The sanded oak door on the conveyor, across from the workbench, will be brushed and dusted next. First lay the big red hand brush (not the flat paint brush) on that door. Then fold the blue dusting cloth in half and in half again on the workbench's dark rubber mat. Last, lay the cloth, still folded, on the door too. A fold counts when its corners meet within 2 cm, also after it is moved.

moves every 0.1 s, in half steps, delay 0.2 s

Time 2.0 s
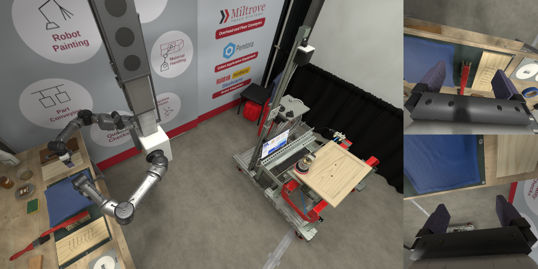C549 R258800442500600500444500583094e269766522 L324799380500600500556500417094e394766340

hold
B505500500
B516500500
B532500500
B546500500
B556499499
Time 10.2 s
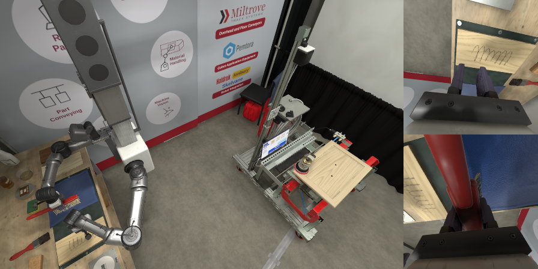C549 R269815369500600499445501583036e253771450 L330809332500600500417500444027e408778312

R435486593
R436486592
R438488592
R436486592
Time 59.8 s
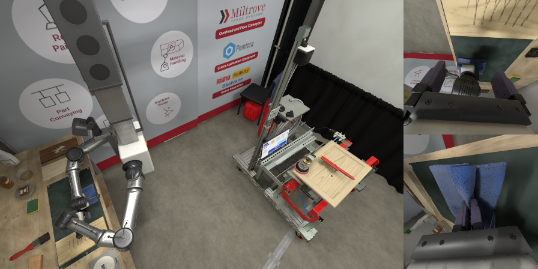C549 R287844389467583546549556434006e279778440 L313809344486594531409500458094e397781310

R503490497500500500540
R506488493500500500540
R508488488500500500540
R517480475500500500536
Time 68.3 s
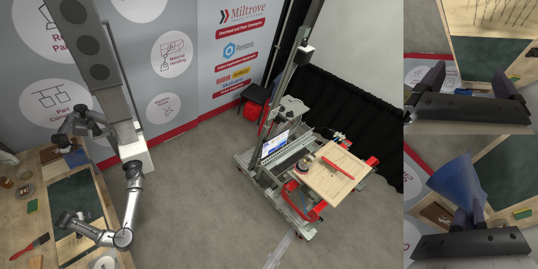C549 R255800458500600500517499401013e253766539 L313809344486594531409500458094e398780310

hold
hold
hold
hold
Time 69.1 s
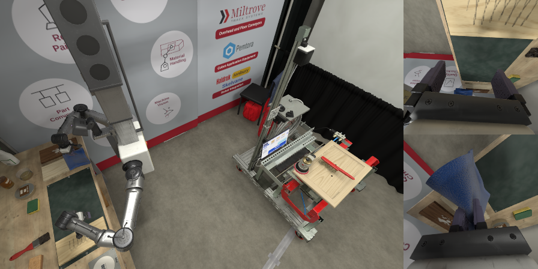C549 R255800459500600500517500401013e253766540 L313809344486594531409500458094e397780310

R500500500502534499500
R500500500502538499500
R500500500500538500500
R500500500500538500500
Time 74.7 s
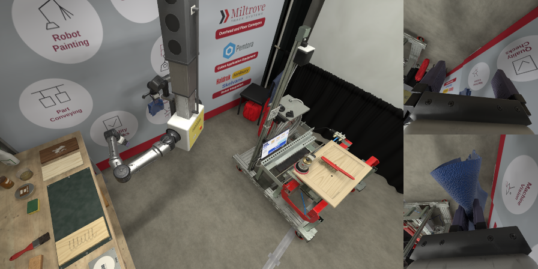C549 R393800617500600500435500576013e448760666 L341808499515594531410500544094e369780408

B472442432
B477444434
B481447438
B484449442
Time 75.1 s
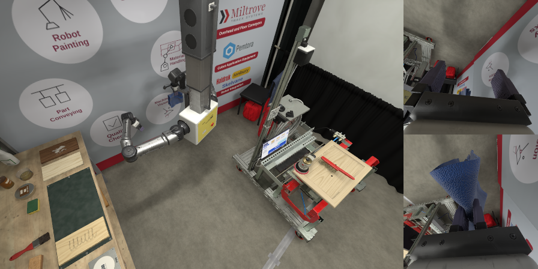C549 R437800647500600500452500588013e503760683 L363809543521594527421500561094e371780447

B488453446
B491458450
B493463455
B496468461
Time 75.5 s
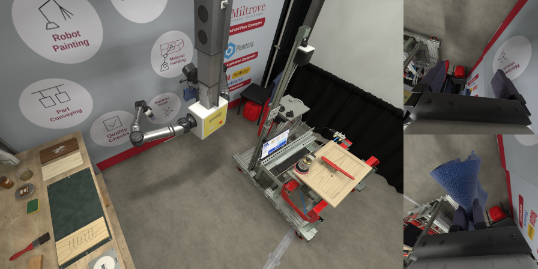C549 R474800667501600500468500595013e546760692 L383809577525594523433500574094e376780482

B498472466
B498477471
B498482477
B500487483
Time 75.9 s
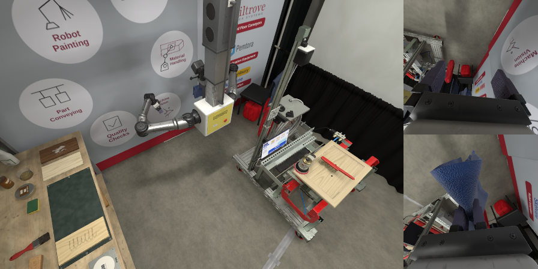C549 R497800679501600500479500598013e574760695 L397809599528594520441500581094e380780507

B500492490
B500496495
B500497496
B500495492
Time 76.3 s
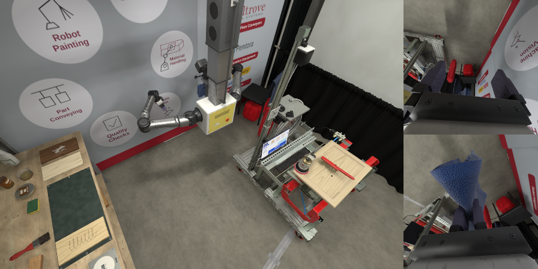C549 R507800682501600500483500599013e587760695 L403808607529594519445500583094e382780518

B500489485
B500483477
B501478470
B502473463
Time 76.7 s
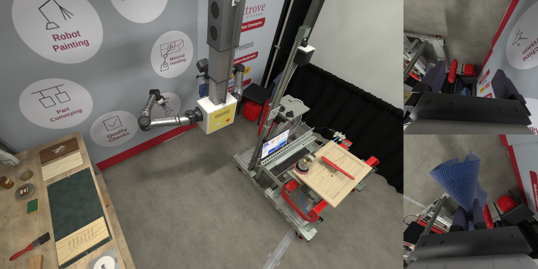C549 R512800684501600500486500599013e591760695 L406808612529594518447500585094e383780523

B502468457
B503463451
B505458445
B508453440
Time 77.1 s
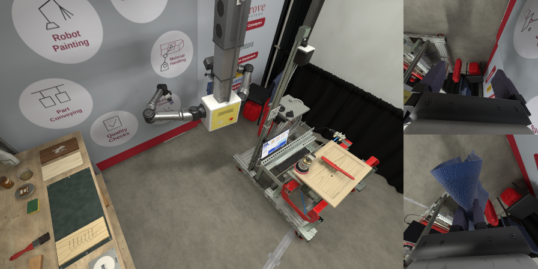C549 R536800692500600500497500600013e614760694 L422808633531594515457500590094e389780544

B511448436
B515444431
B519441427
B523438424
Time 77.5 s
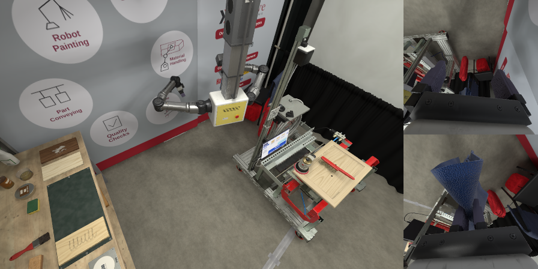C549 R575800703500600500515500599013e650760690 L452808664533594509474500597094e403780581

B527437422
B532436420
B537436418
B541437417
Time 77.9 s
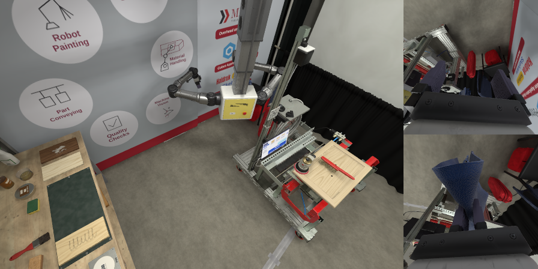C549 R625800711500600500537500593013e694760682 L497809702534594501497500600094e429780630

B545440417
B549444417
B551447417
B553451419
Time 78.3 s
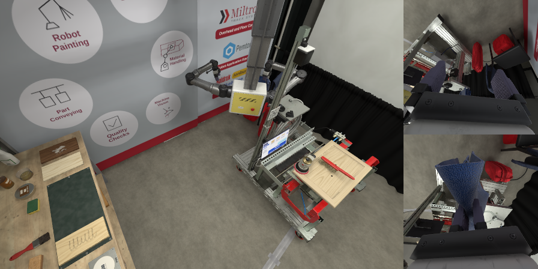C549 R677800715500600500559500581013e738760669 L551809737534594493521500598094e468780683

B554456421
B554462423
B552467426
B550472431
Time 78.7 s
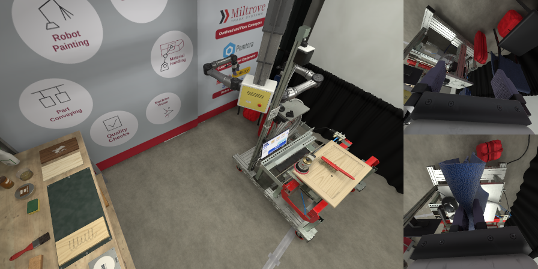C549 R723800713500600500576500565013e772760653 L606809764531594485544500590094e513780731

B547477435
B544482440
B540486445
B535489451
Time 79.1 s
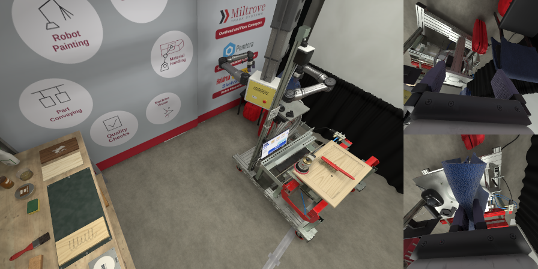C549 R757800706500600500588500548013e794760637 L652809780527594479561500579094e557780767

B530491456
B526493462
B522496469
B517498476
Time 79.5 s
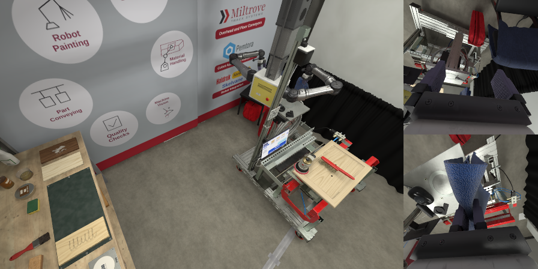C549 R777800700500600499593500536013e804760625 L683809787524594475571500570094e589780788

B511498483
B506498490
hold
hold
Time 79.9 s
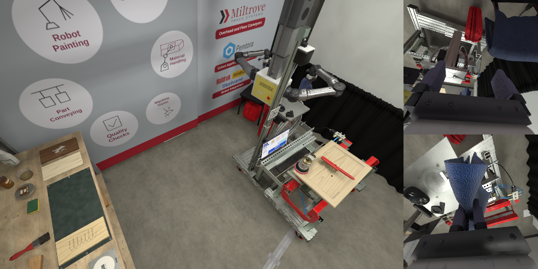C549 R785800696500600499596500529013e808760618 L697808790523594474576500565094e606780798

hold
hold
hold
hold
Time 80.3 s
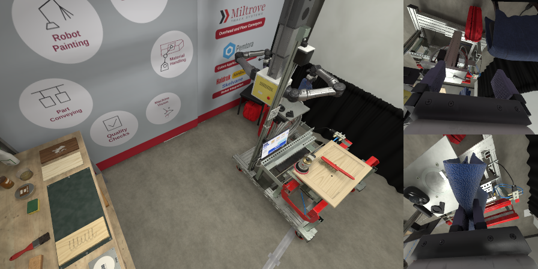C549 R785800696500600499596500529013e808760618 L697809789522594474576500565094e607780798

R513502481500500500500
R532506459500498500500
R551510433502496499500
R562510419501496497500
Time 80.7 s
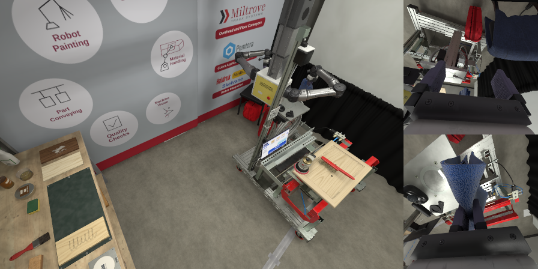C549 R787801693500600499595500530013e808760616 L697808790523594474576500565094e607780798

R566512413499496498500
R567512410499496498500e477522405
R567512410501494497500e471520408
R567512410501494497500
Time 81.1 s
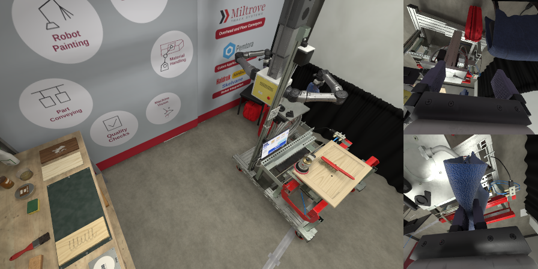C549 R800803676501600500594499533013e806766598 L698809789523594474576500565094e607780798

R564512409499494498500
R562512408500494496500
R558512406500494496500
R555512403501494497500
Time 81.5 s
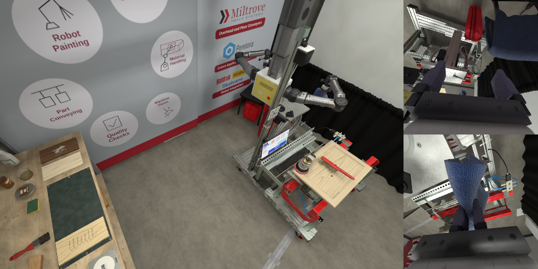C549 R814806657502600501593498538013e800771579 L698809789523594474576500565094e607780798

R550510403501494497500
R547510400
R544512399499494498500
R544512399499494498500
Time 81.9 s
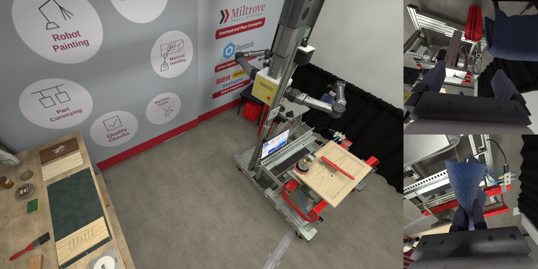C549 R825808637504600502591496542013e791776565 L698809789523594474576500565094e607780798

R542510400501494497500
R542510398501494497500
R541510396501494497500e461516467
R539510397501494497500e465518472
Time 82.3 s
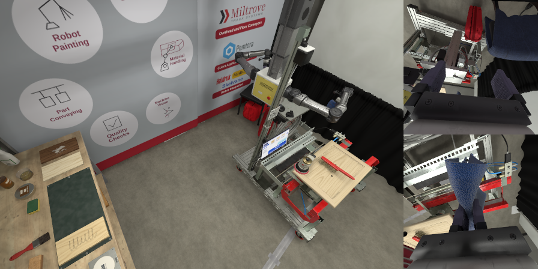C549 R834810615504600502589495545013e782780554 L698809789523594474576500565094e607780798

R534510395501494497500e467516475
R529510395499494498500e466514478
R525512394498494496500
R521512392501494497500
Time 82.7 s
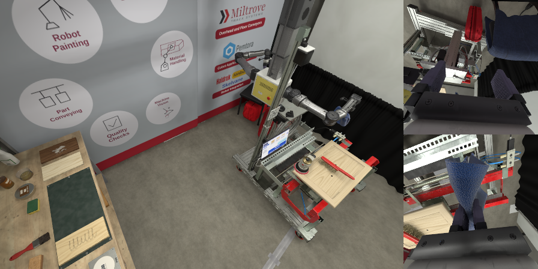C549 R842813593505600503587494548013e774783548 L698808789523594474576500565094e607781798

R516512390501494497500
R513508389501494497500
R512510391501494497500
R512510391501494497500e490508493
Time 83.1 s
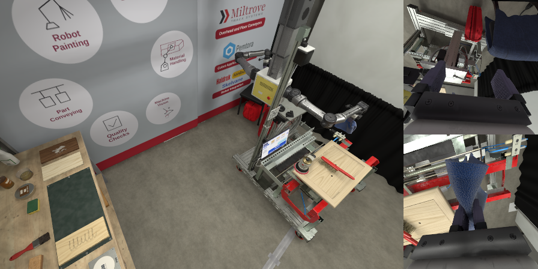C549 R846815570506600504585492552013e768785543 L698809789523594474576500565094e607780798

R512510391499492498500
R512510389499492498500
R512508391501494497500
R511508398501494497500
